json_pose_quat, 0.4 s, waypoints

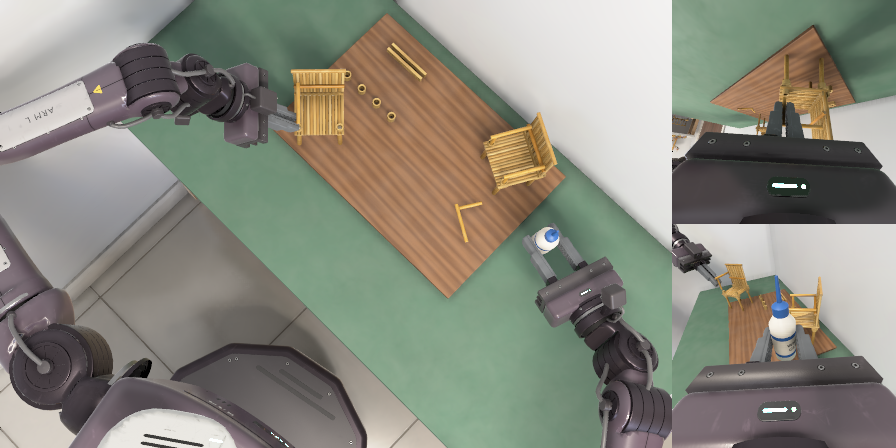R 582 -202 153, 48 83 -28, 87 -50 -1, 31. L 534 215 122, 35 -51 -78, 83 56 0, 5. Base. Camera 234 -62 1330, 17 10 -98, 55 -84 0
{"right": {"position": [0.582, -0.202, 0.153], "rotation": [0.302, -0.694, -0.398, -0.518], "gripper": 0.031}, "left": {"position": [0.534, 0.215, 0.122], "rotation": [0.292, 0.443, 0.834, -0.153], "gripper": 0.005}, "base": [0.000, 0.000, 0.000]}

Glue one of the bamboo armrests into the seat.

{"right": {"position": [0.581, -0.202, 0.154], "rotation": [0.302, -0.694, -0.398, -0.519], "gripper": 0.027}, "left": {"position": [0.536, 0.216, 0.122], "rotation": [0.273, 0.445, 0.840, -0.148], "gripper": 0.000}}
